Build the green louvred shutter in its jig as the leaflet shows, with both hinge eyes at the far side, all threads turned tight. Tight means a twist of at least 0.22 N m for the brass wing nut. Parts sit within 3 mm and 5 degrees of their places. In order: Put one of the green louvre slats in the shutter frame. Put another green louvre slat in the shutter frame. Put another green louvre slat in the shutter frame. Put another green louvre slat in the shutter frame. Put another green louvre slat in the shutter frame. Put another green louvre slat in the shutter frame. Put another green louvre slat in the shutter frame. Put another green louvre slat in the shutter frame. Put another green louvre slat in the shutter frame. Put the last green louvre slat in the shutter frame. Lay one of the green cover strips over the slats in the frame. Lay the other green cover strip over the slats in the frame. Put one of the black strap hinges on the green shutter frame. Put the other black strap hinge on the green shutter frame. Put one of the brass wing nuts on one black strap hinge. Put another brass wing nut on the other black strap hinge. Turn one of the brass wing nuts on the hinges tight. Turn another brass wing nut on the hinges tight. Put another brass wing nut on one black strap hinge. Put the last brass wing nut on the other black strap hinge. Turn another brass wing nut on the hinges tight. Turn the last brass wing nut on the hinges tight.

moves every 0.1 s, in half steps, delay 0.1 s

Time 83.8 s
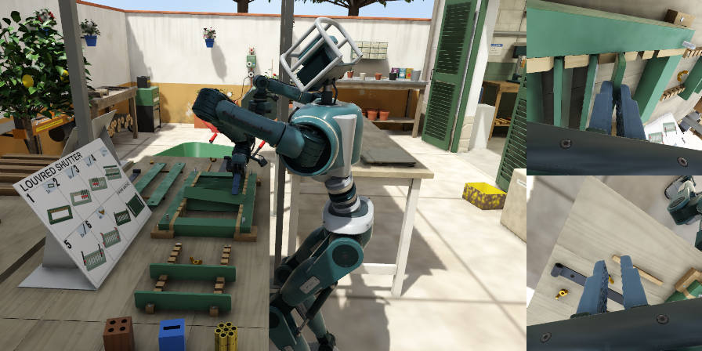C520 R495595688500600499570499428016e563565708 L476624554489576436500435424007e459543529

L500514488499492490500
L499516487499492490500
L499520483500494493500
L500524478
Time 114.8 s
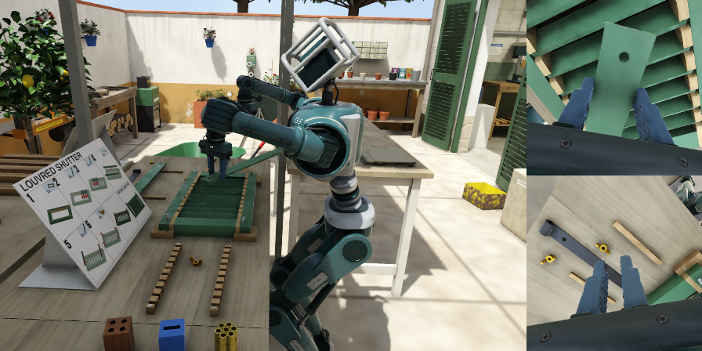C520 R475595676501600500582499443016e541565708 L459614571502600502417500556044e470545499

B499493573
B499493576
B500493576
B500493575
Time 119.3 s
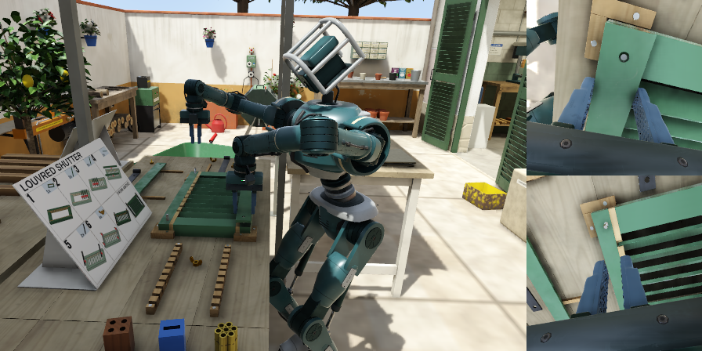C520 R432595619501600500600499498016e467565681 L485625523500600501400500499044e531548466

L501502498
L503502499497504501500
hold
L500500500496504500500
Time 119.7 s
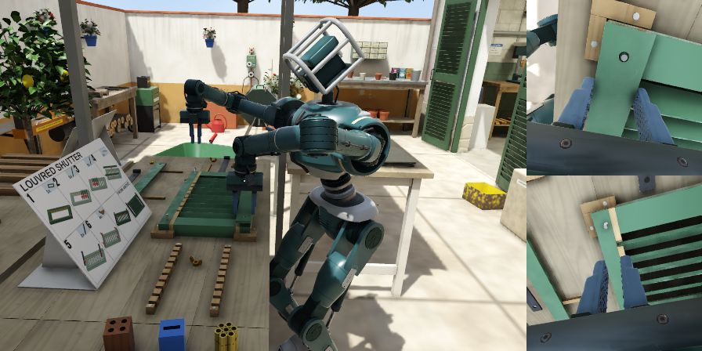C520 R432595619501600500600499498016e467565681 L486626523500600500400500501044e531548466

L500500500
L502502501
L502502501502504501500
L500502500
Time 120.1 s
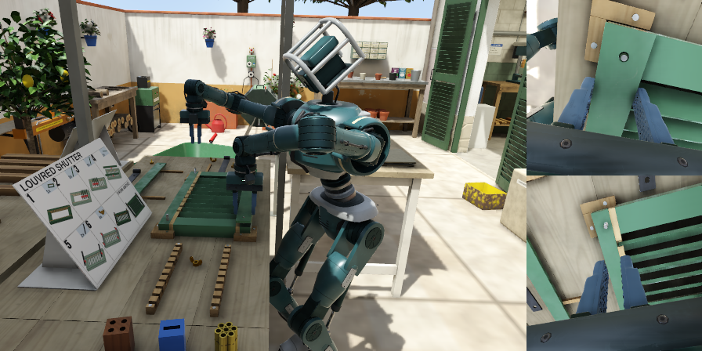C520 R432595619501600500600499498016e467565681 L486626523500600498400500501044e530548467

L500504500503502499500
L500508500
L500510500
L500512500500500500500
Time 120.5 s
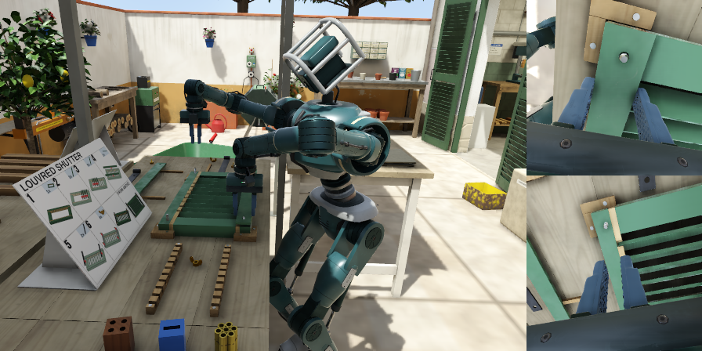C520 R432595619501600500600499498016e467565681 L486627523500600499400500501044e530549467

L500510500500498500500
L499506502502496501500
L497502501503494499500
hold
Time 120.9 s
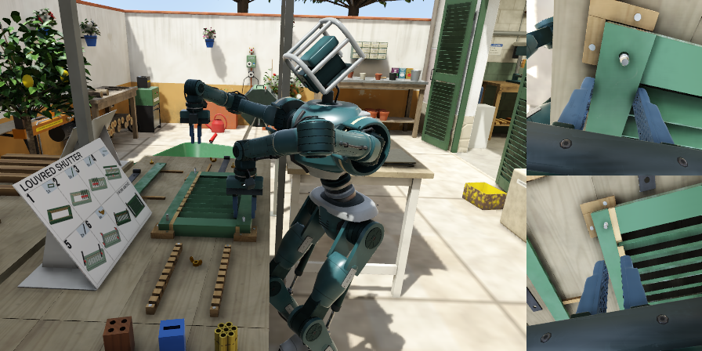C520 R432595619501600500600499498016e467565681 L486629523500600499400500501044e529550467

hold
L497502501502494501514
hold
hold
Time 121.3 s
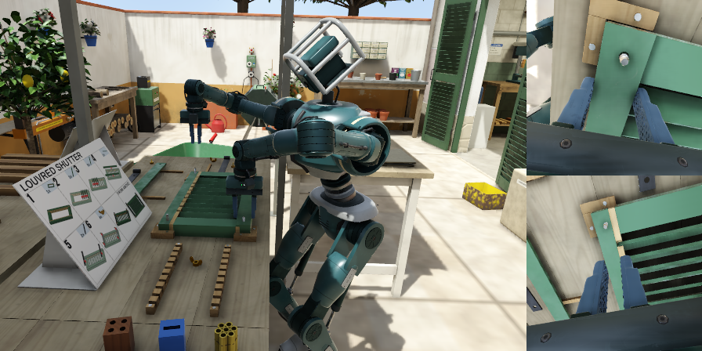C520 R432595619501600500600499498016e467565681 L485629523500600499400500500049e529550467

L500500500500496500500
R499500502500500500540 L500498500
R489500510500500500540 L500490500
R475502520500500500540 L501480498
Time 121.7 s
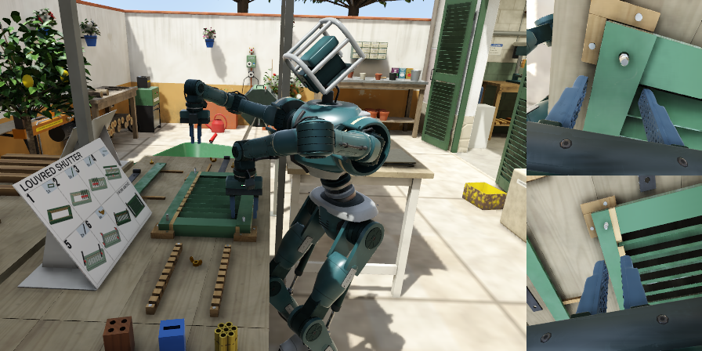C520 R432595620501600500600499498020e467565681 L485629523500600499400500498058e529550467

R452504538500500500533 L502462497
R431506556 L506442490500498500500
R416510570 L514426474500492500500
R408516574 L526422455500486500500
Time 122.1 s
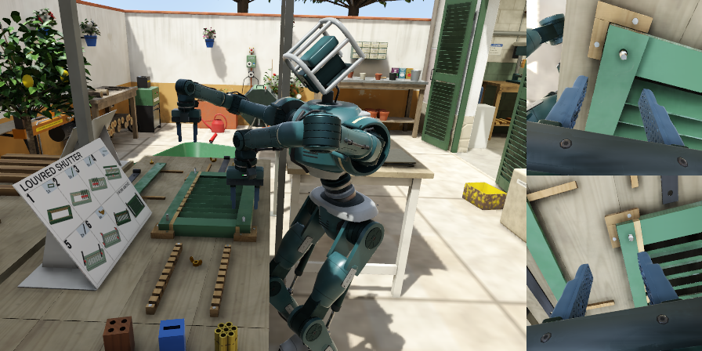C520 R420596629501600499600499498056e467566682 L486619521500600499400500496058e532546466

R408522574 L538430432500482500500e583472467
R409528572 L546442416500478500500
R409536572 L554454404501476498500
R414546568 L557466399499474497500
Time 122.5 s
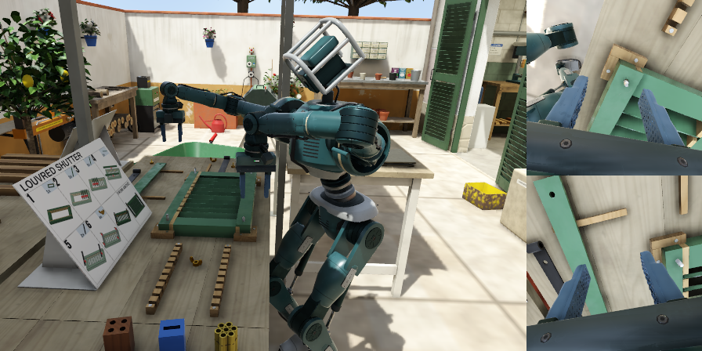C520 R399602646502600499600498498058e464566679 L495604505499600500402499481058e550541458

R423560562e475502465 L558474397498472499500
R431572556 L559480396500472500500
R448572541502500504500 L559484393501472498500
R467566526 L559488393499470497500
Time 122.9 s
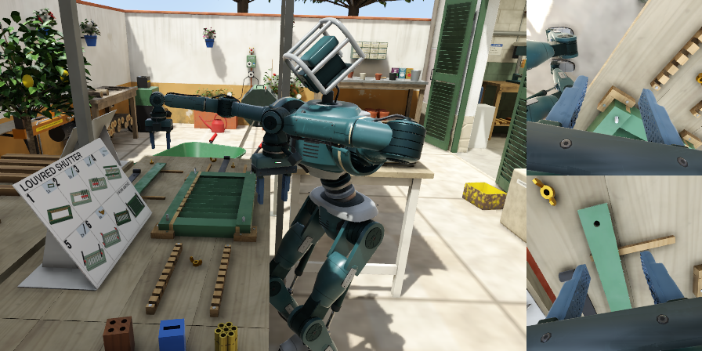C520 R384616659502600498600498498058e458567670 L507598482499600500408499461058e574546451

R483544513 L559492393498470499500e580534501
R493522503 L555494398498474499500
L548496414498478499500
R498502499 L536500435498482499500
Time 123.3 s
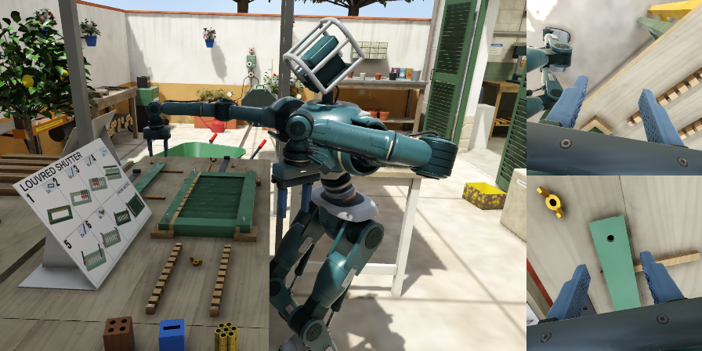C520 R381624661501600499600499498058e455570667 L520596460499600500418500443058e592555451

L520500465
L505500489
L499500497
hold
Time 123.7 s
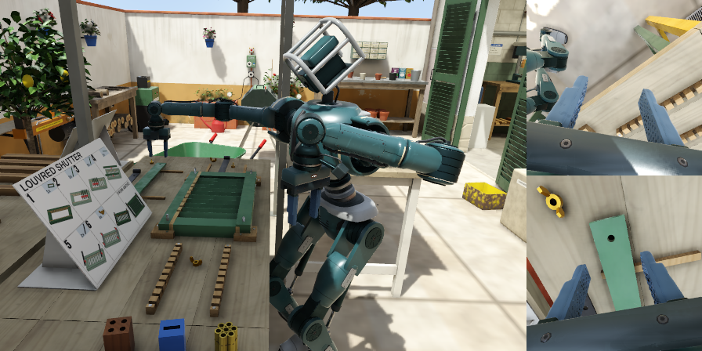C520 R380624661500600499600500498058e455571667 L523596453500600500421500438058e597558451

R500500500500500500497
R499502494
R499508487
R497514479
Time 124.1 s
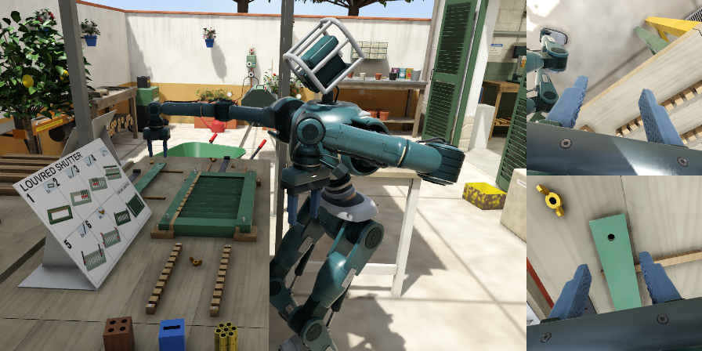C520 R380624660500600499600500498055e455571666 L523596453500600500421500438058e597558451

R496518476
R498524480
R499526487
R499526494
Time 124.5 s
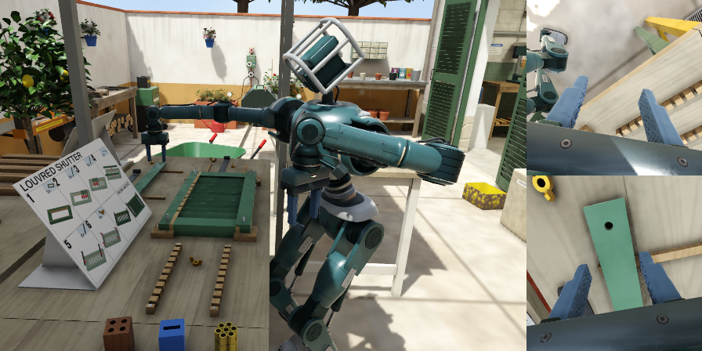C520 R380629656501600499600499498055e454572665 L523596453500600500421500438058e597558451

R500526500
R502524501
R500522500
R500514500
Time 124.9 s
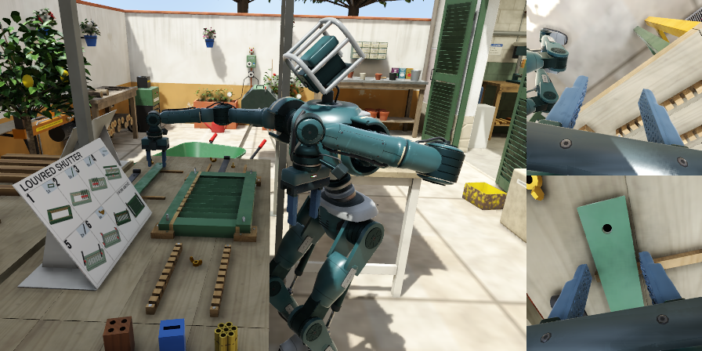C520 R380634655500600499600500498055e454574664 L523596453500600500421500438058e597558451

R500508500
hold
R500502500
R500500500498500499460
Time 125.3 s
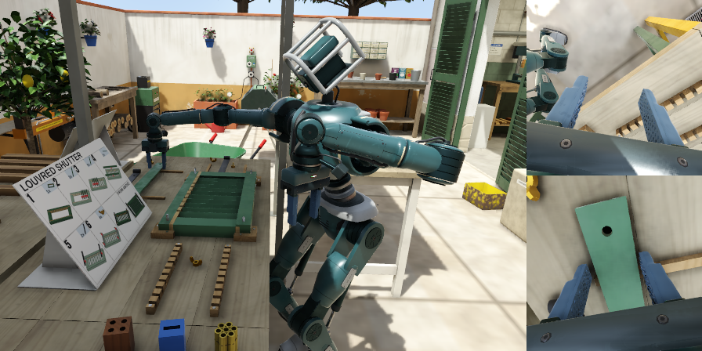C520 R380636655500600499600499498055e454575664 L523596453500600500421500438058e597558451

R500500500498500499460
R500500500500500500460
R500500500500500500460
R500500500500500500490
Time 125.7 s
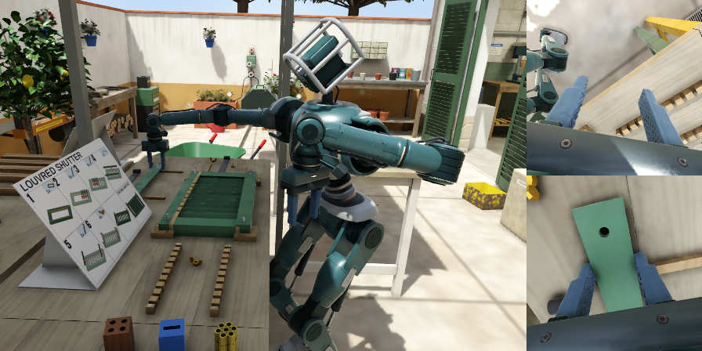C520 R380636655501600498600499498044e454575664 L523596453500600500421500438058e597558451

R500500500500500500490
R500500500500500500490
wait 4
R499492502
R501482503
R512468508
R526458519
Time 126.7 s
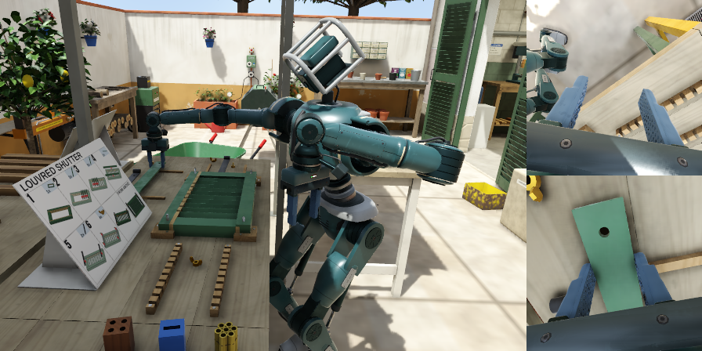C520 R380634656501600499600499498044e454575664 L523596453500600500421500438058e597558451

R548456536
R573460546
R593464545
R605468536
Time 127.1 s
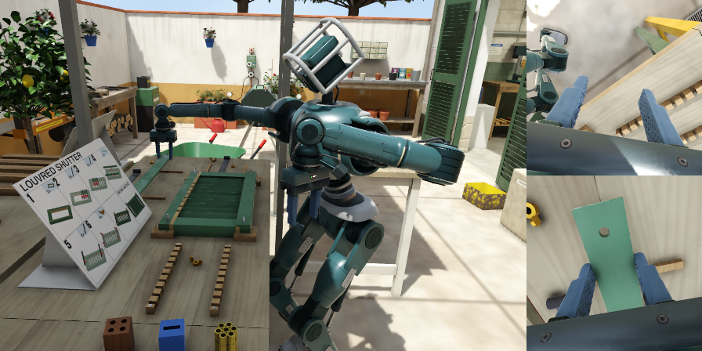C520 R390625663500600499600500498044e464572678 L523596453500600500421500438058e597558451

R612472517497500498500
R613476494
R609480467497500498500e575500543
R599484442e557506529 Le501506498
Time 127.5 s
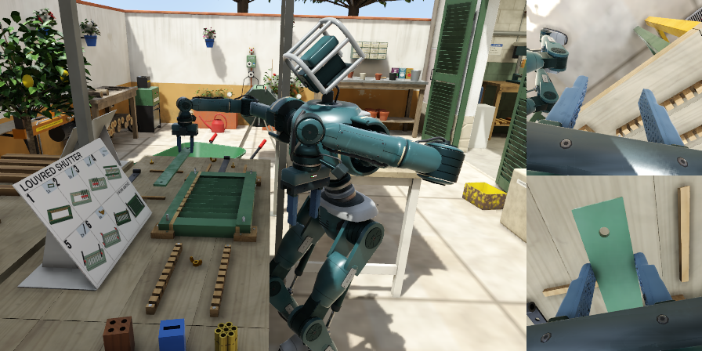C520 R414619667500600499600500498044e484569694 L523596453500600500421500438058e597558451

R579488420496498500500
R558494402
R532502390
R507504384495500497500
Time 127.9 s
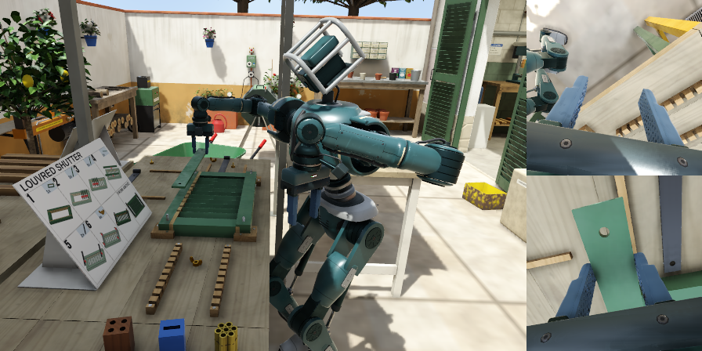C520 R431616651499600498600501499044e491570697 L523596453500600499421499438058e597559451

R481508384
R464510389
R456508406
R456506427
